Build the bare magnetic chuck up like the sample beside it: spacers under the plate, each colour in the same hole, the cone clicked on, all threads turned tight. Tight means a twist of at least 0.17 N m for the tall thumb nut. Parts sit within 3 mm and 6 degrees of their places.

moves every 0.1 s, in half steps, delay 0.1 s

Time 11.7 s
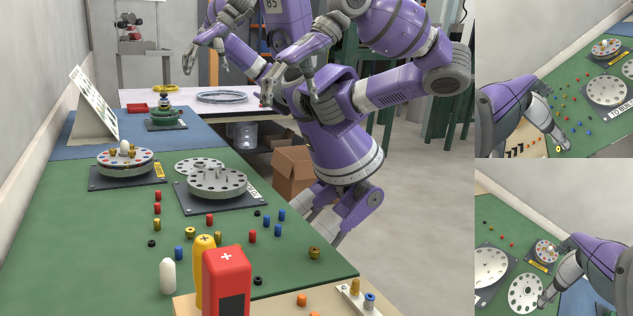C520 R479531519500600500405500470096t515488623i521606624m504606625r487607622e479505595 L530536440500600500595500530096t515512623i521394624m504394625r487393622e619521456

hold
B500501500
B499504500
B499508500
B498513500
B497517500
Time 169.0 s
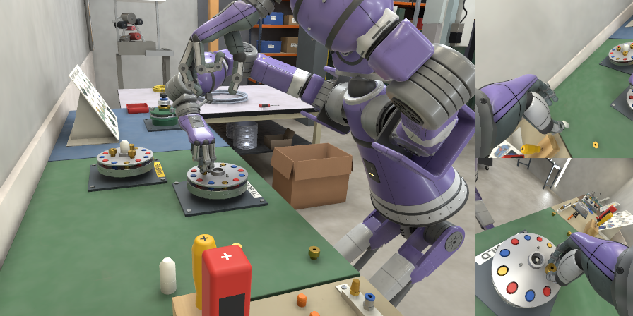C520 R480588472499600501541501409013t515533624i524562626m506559625r490543556e504525551 L492525404501600500599499510044t515483624i524424626m506424625r490460566e570520378

R506498501498586500500t505521492
R506498501498544500500t504522492i498488495
R506498499498514500500t504523491i498487495
Rt505524490i498487495m499490495
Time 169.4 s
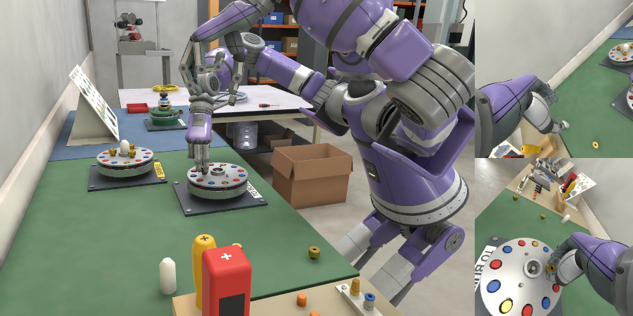C520 R480588472500600500492500400013t515533624i524562625m506559625r490543556e510519560 L492525404501600500599499510044t515483624i524423626m506424625r490460566e570520378

Rt505526490i498486495m499489495
R504498499500496500500t503515495i498492497m500494497
R504496499500490500500t500501500i500499500m501500500
R504494499500484498500t500499500i500501500m501501500e489530509
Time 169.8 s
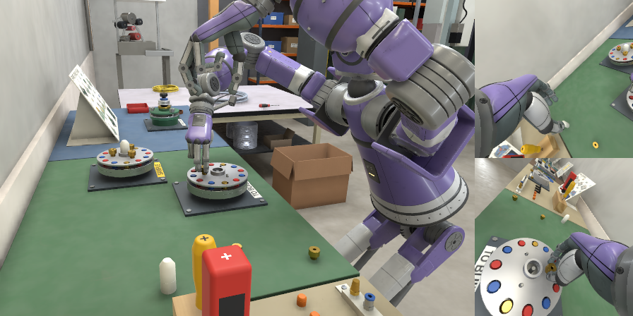C520 R480588472499600500493500400013t515533624i524562625m506559625r490543556e510519560 L492525404501600500599499510044t515483624i524423626m506424625r490460566e570520378

R504492499500472498500t500499500i500501500m500502500
R502492500500452500500t501499500i500502500m500502500
R500496500500422500500t501498500i500503500m500502500
R500500500500402500500t501494500i500506500m500506500r500499503
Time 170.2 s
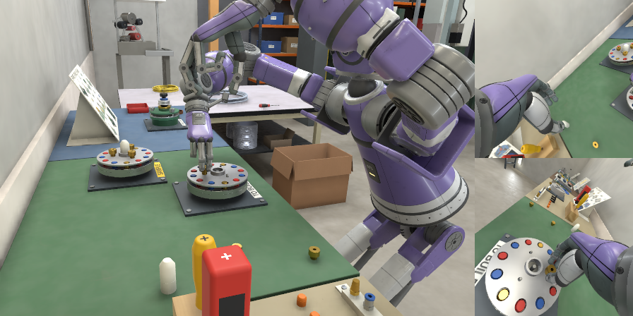C520 R480587472499600501522501402019t515530625i524564625m506563626r490543556e507526560 L492525404500600500599500510044t515483624i524423626m506424625r490460566e570520378

R500500498500394500500t500495499i500504500m500507499r500498506
R500500498500392500500t500497500i500502500m500505500r500497507
R500500498500394498500m500501500r500498506e485516395
R500502500502394500500r500499504
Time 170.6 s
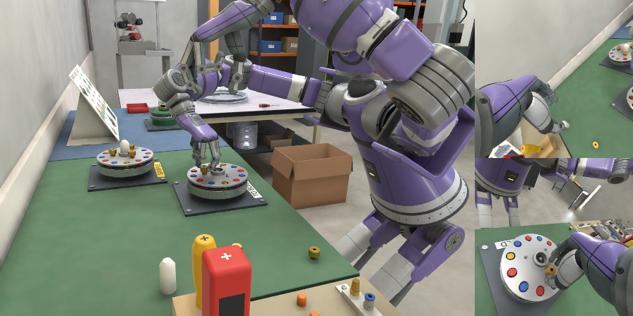C520 R480587472500600499584500446029t515525624i524569625m506569625r490540562e500535544 L492525404500600500599500510044t515483624i524424626m506424625r490460566e570520378

R500500500502392500500
R500500500502394500500e508498400
R498500498502394502500r500500501e517482411
R498500498501392504500e526458423
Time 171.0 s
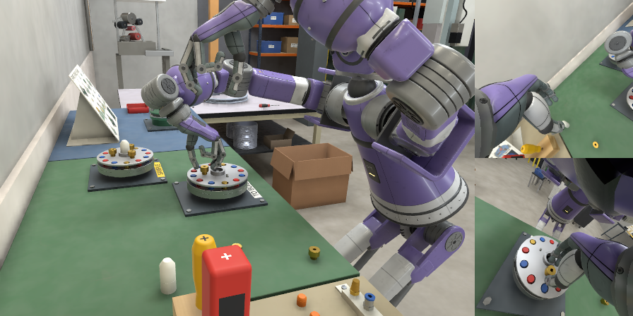C520 R481587472501600499598499522029t515525625i524569625m506568625r490540565e500537523 L492525404500600500599500510044t515483624i524423626m506424625r490460566e570520378

R500498500502392502500e530446439
R500498502502392502500
R498498502502394502500
R498500502502394502500
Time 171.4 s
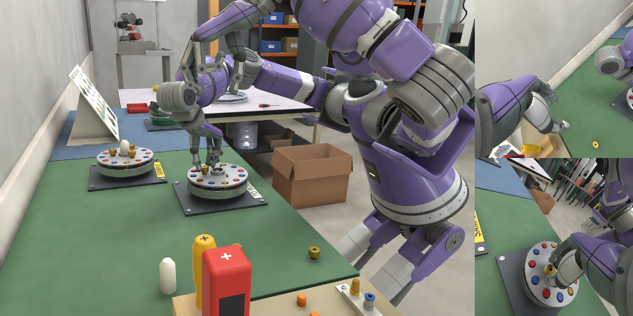C520 R481587472501600499553500585029t515525625i524569625m506568625r490540566e505528511 L492525404500600500599500510044t515483624i524423626m506424625r490460566e570520378

R498500500500392502500e509460521
R500500500500394502500
R500498502500394500500
R500498500500394500500
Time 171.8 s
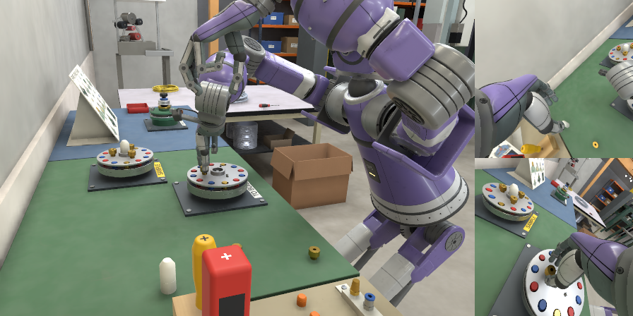C520 R480587472500600500485500599029t515525625i524569625m506568625r490540566e506521515 L492525404500600500599500510044t515483624i524423626m506424625r490460566e570520378

R500500500500396500500
R500500500500392500500
R500500500500394500500e495502592
R500500500498394498500e491524604
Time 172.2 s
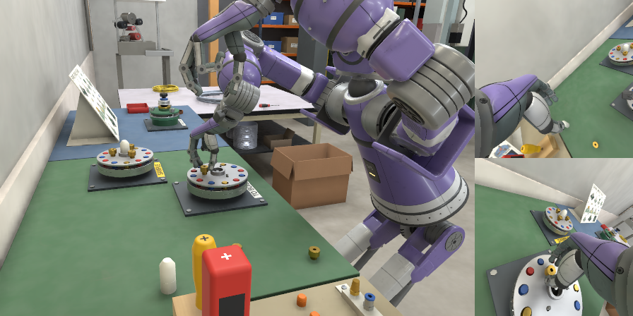C520 R480587472500600500419500559029t515525625i524569625m506568625r490540566e506516528 L492525404500600500599500510044t515483624i524424626m506424625r490460566e570520378

R500502500498392498500
R500500502498396500500
R502500502500396500500
R500500502500414500500
